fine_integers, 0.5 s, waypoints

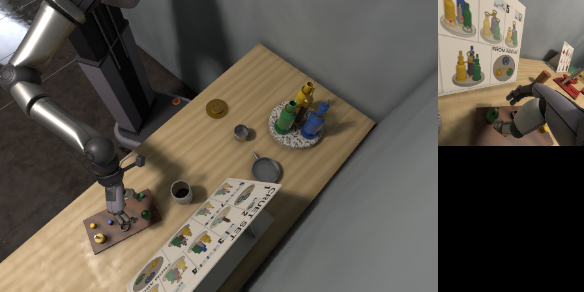R 345 -594 84, 36 6 -93, 15 -99 -1, 41, tips 13 13 104, 20 67 105, 6 66 105, -8 34 55. Base. Camera 614 -680 873, -13 40 -91, 95 32 0
34462,-59379,8406,-30489,-2210,-5680,4134,1266,1253,10409,2000,6665,10505,559,6629,10540,-831,3408,5518,0,0,0

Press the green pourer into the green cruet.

34521,-59601,7802,-30598,-2039,-5702,4124,1277,1267,10409,1998,6685,10507,555,6639,10538,-829,3412,5492,21,-10,0
